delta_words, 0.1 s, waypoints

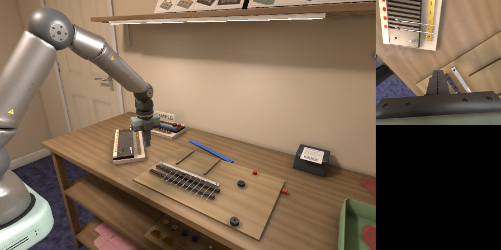R -170 435 847, 0 100 0, 89 0 45, 1. Base. Camera 1343, 0 38 92, 100 0 0

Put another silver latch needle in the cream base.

R left 53 up 5 away 35 ccw 31 close 1 B500499500
